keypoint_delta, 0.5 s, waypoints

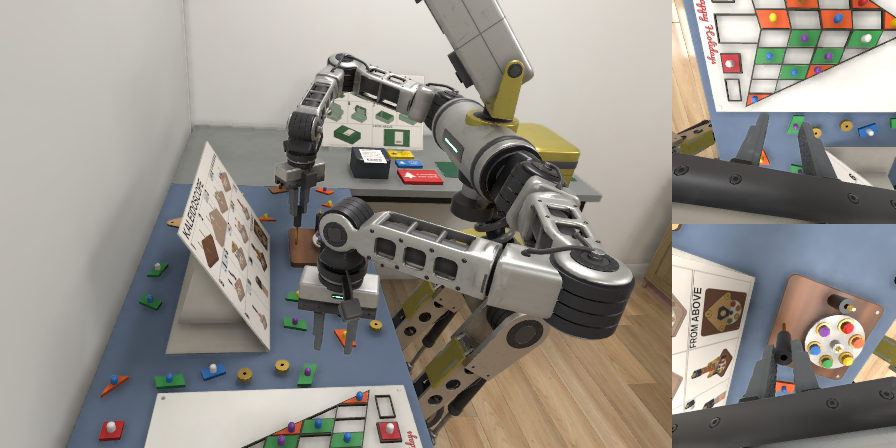R -43 558 1041, 0 100 0, 78 0 63, 18. L 42 523 555, 0 100 0, -99 0 11, 35. Base. Camera 675, 4 49 87, 100 -9 0

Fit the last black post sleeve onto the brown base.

R500513500504500503497500497 B500500500
